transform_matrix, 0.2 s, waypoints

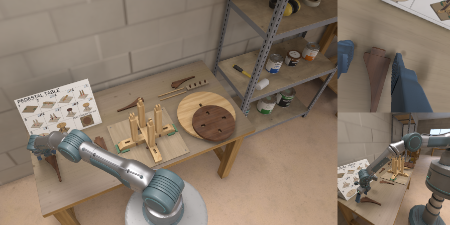R 693 395 786, 33 -13 -93, -2 -99 13, 70. Base. Camera -342 190 2247, 55 -29 -79, -44 -90 2
matrix: 0.943 -0.022 0.331 0.693 0.022 -0.992 -0.127 0.395 0.331 0.127 -0.935 0.786; gripper: 0.070
base: 0.000 0.000 0.000

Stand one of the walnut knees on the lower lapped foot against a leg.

matrix: 0.940 -0.020 0.340 0.695 0.023 -0.992 -0.121 0.397 0.340 0.122 -0.932 0.785
